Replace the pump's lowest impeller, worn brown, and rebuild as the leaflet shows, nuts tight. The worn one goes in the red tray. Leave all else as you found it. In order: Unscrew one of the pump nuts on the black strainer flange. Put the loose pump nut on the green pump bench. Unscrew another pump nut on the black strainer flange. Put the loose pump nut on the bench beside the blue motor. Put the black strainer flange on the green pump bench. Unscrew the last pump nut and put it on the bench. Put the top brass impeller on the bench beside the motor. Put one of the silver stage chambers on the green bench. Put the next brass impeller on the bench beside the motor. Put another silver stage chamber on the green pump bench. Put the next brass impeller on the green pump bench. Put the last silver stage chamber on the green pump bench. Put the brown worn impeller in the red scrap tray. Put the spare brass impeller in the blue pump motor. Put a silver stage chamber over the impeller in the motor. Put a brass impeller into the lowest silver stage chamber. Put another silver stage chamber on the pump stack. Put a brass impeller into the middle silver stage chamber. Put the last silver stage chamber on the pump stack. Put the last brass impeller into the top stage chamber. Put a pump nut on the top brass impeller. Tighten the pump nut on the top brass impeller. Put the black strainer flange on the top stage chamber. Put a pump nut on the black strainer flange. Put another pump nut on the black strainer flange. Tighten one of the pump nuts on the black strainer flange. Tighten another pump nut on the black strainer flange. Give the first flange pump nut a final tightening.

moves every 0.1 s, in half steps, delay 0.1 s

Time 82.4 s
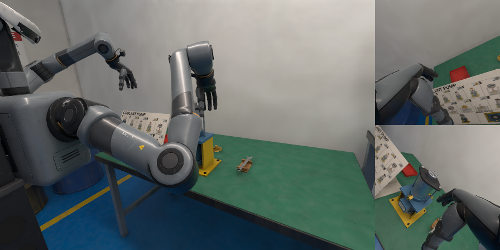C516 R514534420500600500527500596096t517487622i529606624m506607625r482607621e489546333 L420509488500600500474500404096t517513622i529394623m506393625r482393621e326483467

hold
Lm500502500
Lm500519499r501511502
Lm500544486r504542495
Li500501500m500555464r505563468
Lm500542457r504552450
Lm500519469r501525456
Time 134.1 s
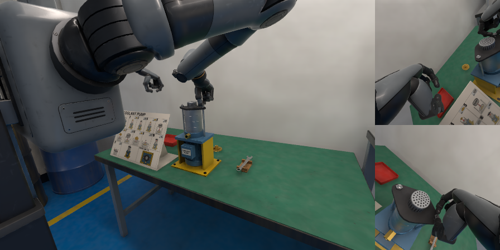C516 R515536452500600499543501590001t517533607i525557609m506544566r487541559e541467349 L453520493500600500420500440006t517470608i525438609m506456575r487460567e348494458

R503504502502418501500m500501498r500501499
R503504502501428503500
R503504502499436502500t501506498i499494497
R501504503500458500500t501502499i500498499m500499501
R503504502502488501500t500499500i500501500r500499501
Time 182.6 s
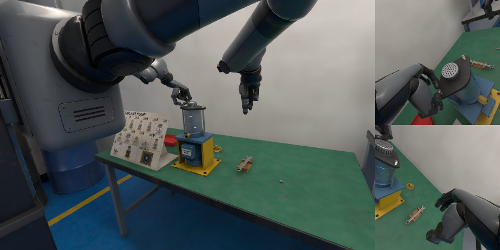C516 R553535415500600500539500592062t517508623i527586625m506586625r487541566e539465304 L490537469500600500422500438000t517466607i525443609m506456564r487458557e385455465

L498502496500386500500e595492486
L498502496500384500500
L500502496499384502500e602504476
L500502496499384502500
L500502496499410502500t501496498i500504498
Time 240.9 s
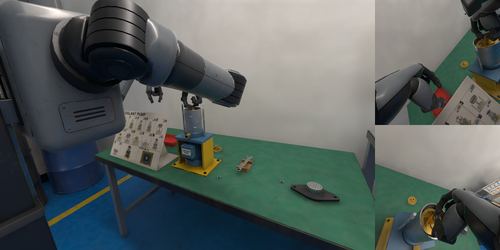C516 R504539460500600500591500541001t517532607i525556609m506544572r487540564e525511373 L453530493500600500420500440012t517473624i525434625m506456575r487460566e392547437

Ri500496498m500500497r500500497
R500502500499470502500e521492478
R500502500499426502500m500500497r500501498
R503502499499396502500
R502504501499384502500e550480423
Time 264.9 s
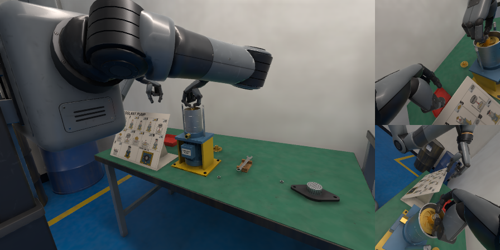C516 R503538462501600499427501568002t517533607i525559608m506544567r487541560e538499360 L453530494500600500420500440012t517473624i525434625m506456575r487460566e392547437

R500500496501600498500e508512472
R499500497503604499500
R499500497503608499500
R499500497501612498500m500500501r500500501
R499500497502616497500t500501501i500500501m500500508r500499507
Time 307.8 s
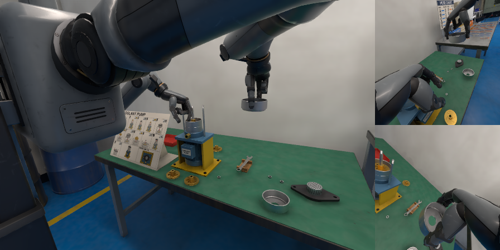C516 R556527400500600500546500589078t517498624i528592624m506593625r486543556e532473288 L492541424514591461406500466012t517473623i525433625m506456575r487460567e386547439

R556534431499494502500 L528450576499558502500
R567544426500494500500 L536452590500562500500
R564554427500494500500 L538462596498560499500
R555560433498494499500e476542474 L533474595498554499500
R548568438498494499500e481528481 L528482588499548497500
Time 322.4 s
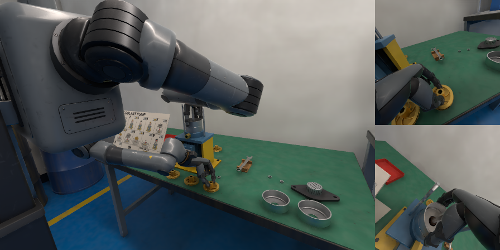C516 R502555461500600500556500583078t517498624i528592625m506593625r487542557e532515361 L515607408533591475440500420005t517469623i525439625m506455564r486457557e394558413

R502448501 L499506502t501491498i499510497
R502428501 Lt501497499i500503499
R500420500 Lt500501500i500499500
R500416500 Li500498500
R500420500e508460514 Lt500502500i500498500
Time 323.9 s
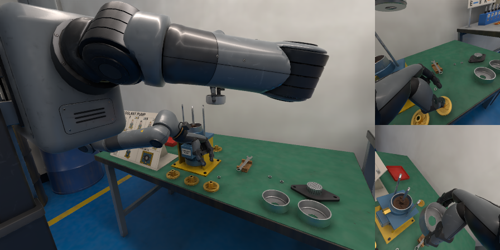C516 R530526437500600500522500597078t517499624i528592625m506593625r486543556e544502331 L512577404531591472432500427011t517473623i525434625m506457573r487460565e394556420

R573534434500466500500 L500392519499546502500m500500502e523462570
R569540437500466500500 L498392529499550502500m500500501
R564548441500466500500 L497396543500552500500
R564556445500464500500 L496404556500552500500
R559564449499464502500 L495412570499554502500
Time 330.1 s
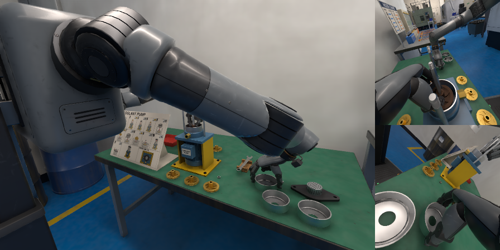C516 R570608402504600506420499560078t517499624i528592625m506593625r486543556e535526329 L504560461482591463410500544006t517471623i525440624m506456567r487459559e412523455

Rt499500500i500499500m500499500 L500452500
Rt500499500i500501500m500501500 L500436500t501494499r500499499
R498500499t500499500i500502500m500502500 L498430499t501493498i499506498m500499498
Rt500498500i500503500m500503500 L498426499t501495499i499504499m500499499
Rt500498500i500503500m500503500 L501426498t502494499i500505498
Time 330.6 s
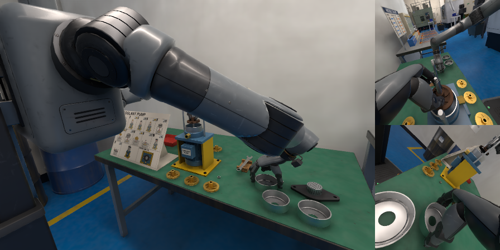C516 R570608402504600506420499560081t517496624i528594625m506595625r486543556e535526329 L504548461482591463410500544006t516470623i525440624m506456566r487458559e412520457

R500500500t500492499i501506500m500509500r500499504 L501428498t502493499i499507498m500500499r500500499
R500496500i501506500r500497506 L500428500t502491498i499508497
R500474500t500496499i500505499m500506499r500498507 L500428500t502489497i499509497r500500499
R498450499500504500500i500503499r500499506 L499430497t502488497i499510497m500500499r500500499
R494430501499518502500i500502499r500500504 L499444497i499511496
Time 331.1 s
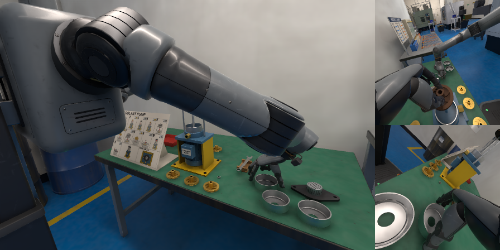C516 R570606402504600506420499560096t517489622i529602625m506604625r487540562e535525327 L504529461482591463410500544006t516470623i525440624m506455564r487458557e414513459

R490416505499534502500m500501500r500500503 L498458499t503487497i499512496
R485406509499542502500 L500478500
R480400514498544503500
R478396517500546504500e508444444
R476396516500548504500e507440450
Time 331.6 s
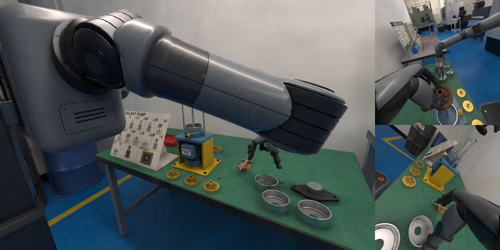C516 R567582404504600504442499581096t517489622i528600625m506605624r487540566e537516311 L504519460481591463410500544005t516469623i525440625m506455564r486458557e416508460

R476396516500550504500
R476396516500550504500
R478396517498550503500
R478398517498550503500
R478396517501550503500
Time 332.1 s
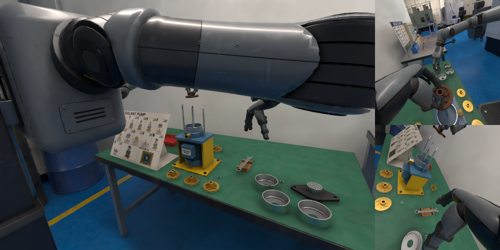C516 R560554409503600501484499599096t517489622i528600625m506605624r487540566e539500300 L504520460481591463410500545005t516469623i525440625m506455564r486458557e416508460

R478396517501550503500
R478400517500548504500 L498498499
R481406516498544503500
R485428512499534502500
R490450508499524502500
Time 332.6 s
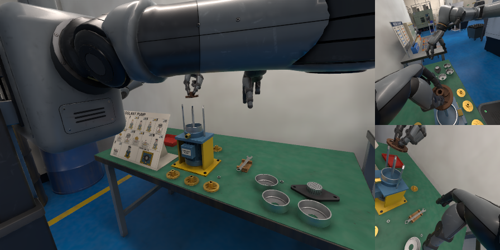C516 R554526413501600500529500596096t517489622i528600625m506605624r487540566e540490301 L504520460481591463410500544005t516469623i525440625m506455564r486458557e416509460

R493474503499512502500
R497492501500504500500
hold
hold
hold
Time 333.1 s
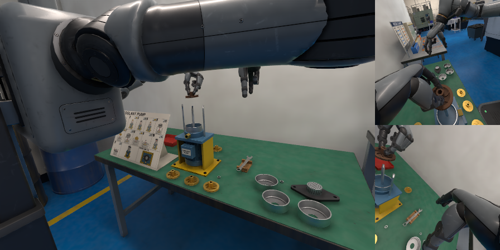C516 R553519415500600500540500592096t517489622i528600625m506605624r487540566e541489303 L504520460481591463410500544005t516469623i525440625m506455564r486458557e416509460

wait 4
R499500502 B502500499
B510500495
B521500490
R505504503 Lt504488496 B531500484
B540499480
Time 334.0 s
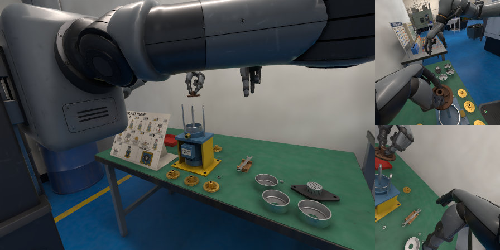C516 R556519415501600500541500591096t517489622i528600625m506605624r487540566e543489305 L508519462481591464411500546005t516469623i525440625m506455564r486458557e420509464

B549499476
B555499474
B559499472
L502500501 B561498469
R501500498 B563498468
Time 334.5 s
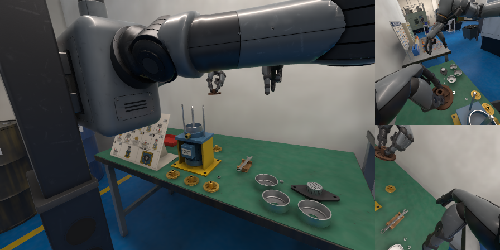C516 R580520423500600500549500587096t517489622i528600625m506605624r487540566e557489314 L536520474478591465416500554005t517469623i525440625m506455564r486458557e448509483

B561498470
B558499473
B552499475
B545499478
B537499481
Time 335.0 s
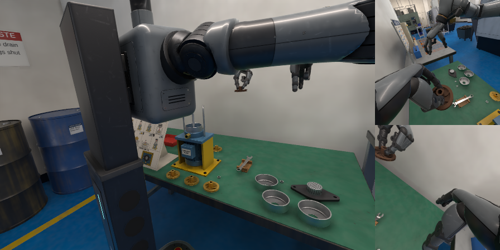C516 R610520429500600500558500581096t517489622i528600625m506605624r487540566e573489322 L572520484474591468422500563005t517469623i525440625m506455564r486458557e485508503

R495498497 L495496497 B527499487
B517500493
R494496499
hold
hold
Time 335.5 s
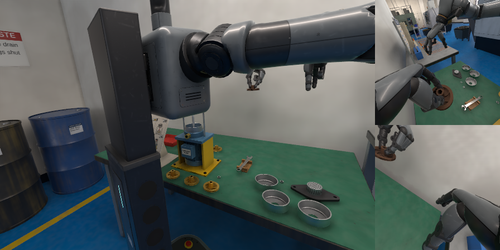C516 R621520430500600500562500579096t517489622i528600625m506605624r487540566e581489326 L586520487472591469425500566005t517469623i525440625m506455564r486458557e500508510

hold
hold
hold
hold
hold
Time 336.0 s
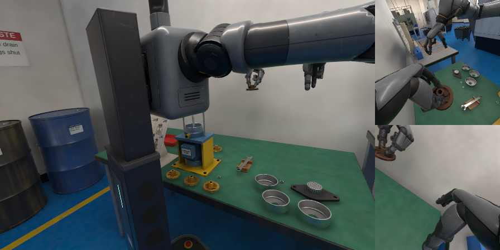C516 R621520430500600500562500579096t517489622i528600625m506605624r487540566e580489326 L585520487473591469425500566005t517469623i525440625m506455564r486458557e500509510

hold
hold
hold
Rm500491500
Rt500499500m500471494
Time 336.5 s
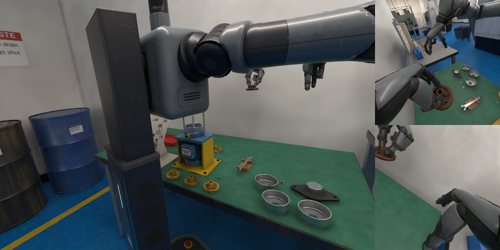C516 R621520430500600500562500578096t517489622i528600625m506605624r487540566e580489325 L585520487473591469425500566005t517469623i525440625m506455564r486458557e500509510

Rt500498499i500505498m500449474
Rm500452458
Rm500470459
hold
hold
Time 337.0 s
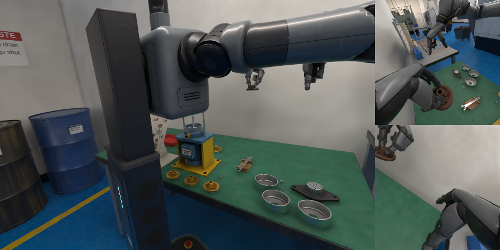C516 R621520430500600500562500578070t516487622i529601625m506547585r487540566e580489325 L585520487473591469425500566005t517469623i525440625m506455564r486458557e500509510

Rm500499497
hold
Le494488510
Le486470522
Le482456529
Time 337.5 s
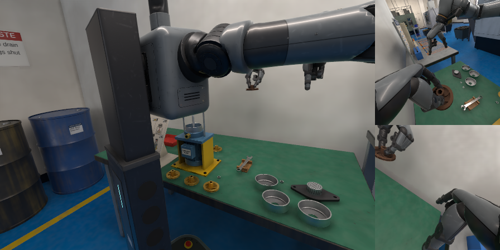C516 R621520430500600500562500578068t516487622i529601625m506544575r487540566e580489325 L585520487472591469425500566005t517469623i525440625m506455564r486458557e499508510

Le481452528
Le483450525
L500498500e485444521
Le488446516
hold
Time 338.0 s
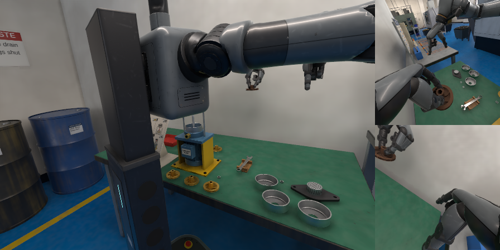C516 R620520430500600500562500578069t516487621i529601625m506544575r487540566e580489325 L585520487472591469425500566005t517469623i525440625m506455564r486458557e495494517

hold
hold
L500498500
hold
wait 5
R482516515501498503500t500510502i500499500 L476506513
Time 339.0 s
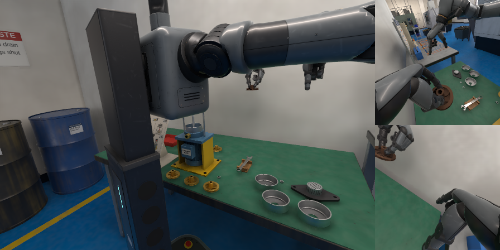C516 R621520430500600500562500578069t516487621i529601625m506544575r487540566e580489325 L585520487472591469425500566005t517469623i525440625m506455564r486458557e494491518

R465532530502496504500t500516502i499494500 L451514526500498500500
R448546546504494505500t500518502i499491500 L428520540500496500500
R436556555505494508500t500514501i499492499 L414522548500496500500e408510535
R433562555505492510500t500513500i499492499 L407526549500496500500e406504531
R433562555506492509500t500513500i499491500 L408526547499496502500e404504523
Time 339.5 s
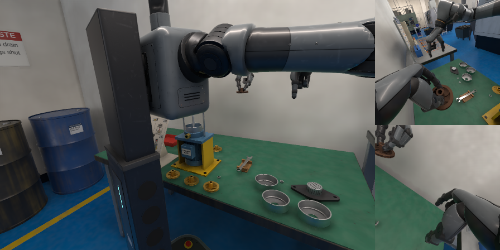C516 R610529439495600502559501581046t516505624i528591626m506544575r487540566e582497330 L571524495474591469423500564005t517469623i525440625m506455564r486458557e479493525

R436562555505492508500t500512500i499489500 L410526548499496502500e403500516
R435560556505492508500t500509500i499489500 L409526550e408494509
R434562558506492509500t500507500i499489500 L406526550499498502500e409490503
R434562558506494509500t500506500i499488500 L409526550499496502500e412484498
R433562555505494510500t501499499i500497499 L409526550500496500500e415478493
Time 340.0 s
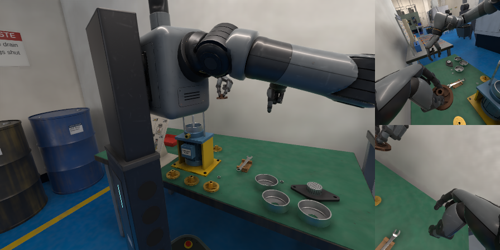C516 R592546455487599506552502585022t517521624i526576625m506544575r487540566e584511340 L546531507475591467421500561005t517469623i525440625m506455564r486458557e452493528

R436562555506492509500t501505498i500492498m500500498r500500499 L409526550500496500500e421472487
R436562555506492509500t500503500i500497500m500500499r500500501 L409526550
R433562555506492509500t500504500i500495500r500500499 L409526550499496502500
R435562556506492509500t500506499i499493499m500500497r500500497 L410526548t504488497i499513495
R435562556505494508500t500499500i500501500m500500501r500500501 L410524548502496501500
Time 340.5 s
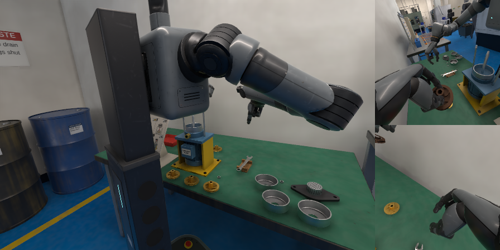C516 R573563470477597510546502589012t517526623i525566625m506544574r487540567e581526353 L521539521477591466418500558005t517469623i525440625m506455564r486458557e431485525

R435562556506494509500t500503500i500497500m500500501r500500501 L409526550
R435562556506492509500t499497501i500503501r500500502 L409526550499496502500
R436562555506492509500 L410526548499496502500
R436562555506494509500 L409526550
R440562552505494508500t500499500 L411532549499496502500
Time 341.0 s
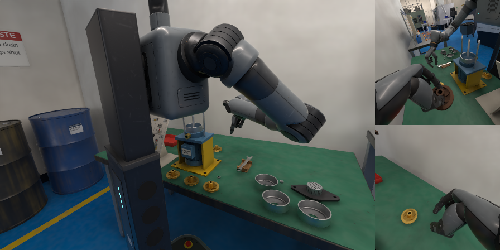C516 R555580486469594512539501592011t517527623i525565625m506544574r487540567e573538367 L496546534478591465416500554006t517470623i525440624m506455564r486458557e420475518

R447560548505494508500i500501500e468522544 L412538547499496502500
R463552534505496508500e477514530 L416548545500496500500
R482542517504496505500 L423558542502496501500
R494524506503498502500 L433570536501496503500
L441578532500494500500
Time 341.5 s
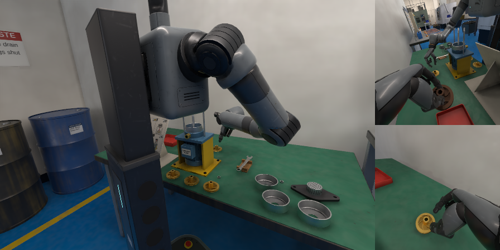C516 R542595496462591513534501594012t517527623i525566625m506544574r487540567e565544377 L472558546479591464414500551006t517470623i525440624m506455564r486458557e417474517

L452588525500494500500
L461594521502496501500
L474596515502496501500e519566511
L485592509502496501500
L495572504
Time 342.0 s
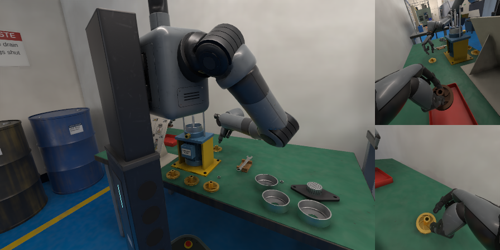C516 R542596496461591514534500594012t517527623i525566625m506544574r487540567e564544377 L459583553481591463412501547006t517470623i525440624m506455564r486458557e419491519

L498550499502498501500
L500524500
hold
hold
hold
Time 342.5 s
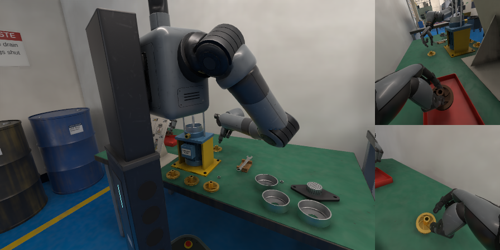C516 R542596496461591514534500594012t517527623i525566625m506544574r487540567e564544377 L459595553481591463411500545006t517470623i525440624m506455564r486458557e422500520

hold
hold
R486516515500470500500 L504510486
R476530528499446502500 L505522473t502487497
R481536528500452500500 L504530479
R487536518500468500500 L502534492
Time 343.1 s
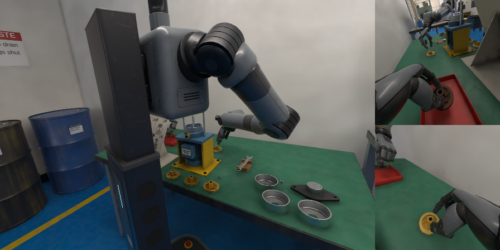C516 R539600499459591506515500599012t517527623i525566625m506544575r487540567e569539385 L459597550481591463411500545006t517470623i525440624m506455564r486458557e421500519

R493532507500484500500 L500532496
R499524502t500502500i500498500 L499526497
R501514498t500505500i499495500 L501514498
hold
Rt500504500i499495500
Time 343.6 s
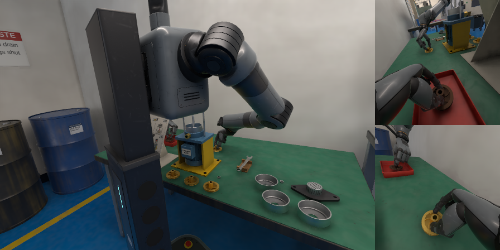C516 R537607501459591500500500600009t517528623i525564625m506544575r487540567e569536392 L460605549481591463411500545005t516470624i525440624m506455564r486458557e423505519

Rt500501500i500499500
Rt501505499i500494498m500500499r500500499
Rt501510497i499490496m500500497r500500497
Rt502513496i499487495
Ri499489496m500500497r500500497
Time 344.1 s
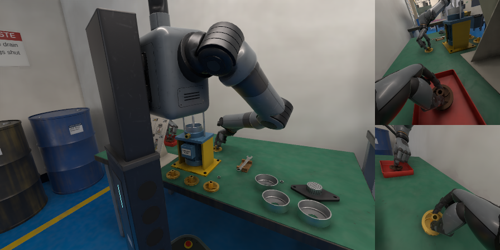C516 R537607501459591500500500600005t516531623i525561625m506544573r487540565e569536392 L460605549481591463411500545005t516470624i525440624m506455564r486458557e423505519

Rt502513496i499488496m500500497r500500497
Rm500500497r500500497
Rt503512497m500500497r500500497
hold
Rm500500497r500501497
hold
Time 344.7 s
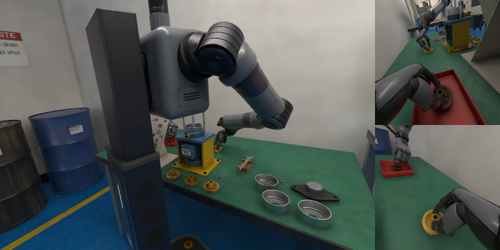C516 R537607501459591500500500600004t515532623i525561625m506544568r487540560e569536392 L460605549481591463411500545005t516470624i525440624m506455564r486458557e423505519

hold
Rm500501497r500501498 L500502500
L500504500
L500504500
L500506500
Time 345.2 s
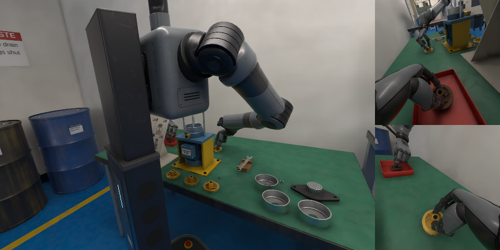C516 R537607501459591500500500600005t515532623i525561625m506545564r487542557e569536392 L460605549481591463411500545005t516470624i525440624m506455564r486458557e424506519

L500506500
L501506498
L501506498
L500506500
L500506500
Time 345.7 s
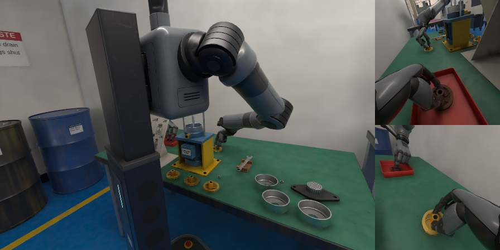C516 R537607501459591500500500600005t515532623i525561625m506545563r487542556e569536392 L460607549481591463411500545005t516470624i525440624m506455564r486458557e424508519

L500498500
hold
Rt505512497r500501500
hold
hold
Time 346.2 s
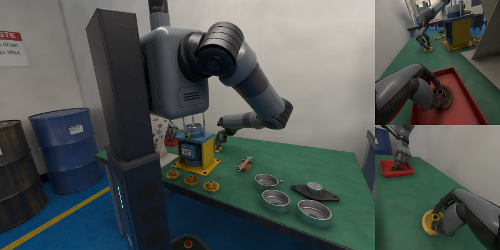C516 R537607501459591500500500600005t515532623i525561625m506545563r486542556e569536392 L460607549481591463411500545005t517470624i525440624m506455564r486458557e425508519

L498500499
R500496500 Lt503490497i499509497
R501480498500502500500 Lt501497499i500503499
R506462494500504500500 Lt500501500i500499500
R520448479500508500500 Lt500501500i500499500
